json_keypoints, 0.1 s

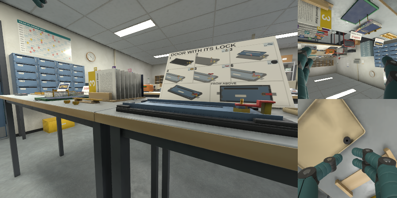R 556 -210 81, 1 1 -100, 87 -49 1, 17, tips 0 -18 145, 12 16 146, -12 17 147. L 206 578 335, 65 58 -50, -63 78 8, 126, tips 0 75 145, 12 -74 147, -12 -74 147. Base. Camera 166 53 61, 81 58 -9, 58 -81 0
{"right": {"points": [554.7, -210.3, 201.2, 540.1, -200.4, 81.1, 572.5, -218.7, 81.4], "thumb": [0.0, -17.8, 145.5], "index": [11.5, 16.3, 146.4], "middle": [-11.5, 16.6, 146.7]}, "left": {"points": [128.3, 508.9, 394.4, 160.6, 634.6, 340.6, 252.1, 521.3, 329.1], "thumb": [0.0, 75.1, 145.4], "index": [11.5, -74.0, 146.6], "middle": [-11.5, -74.0, 146.6]}, "base": [0.0, 0.0, 0.000]}

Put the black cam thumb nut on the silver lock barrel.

{"right": {"points": [558.8, -205.2, 200.4, 541.3, -197.9, 80.2, 579.8, -211.1, 80.7], "thumb": [0.0, -19.8, 145.5], "index": [11.5, 18.3, 146.4], "middle": [-11.5, 18.5, 146.8]}, "left": {"points": [128.4, 509.0, 394.4, 160.6, 634.7, 340.6, 252.2, 521.4, 329.1]}, "base": [0.0, 0.1, 0.000]}
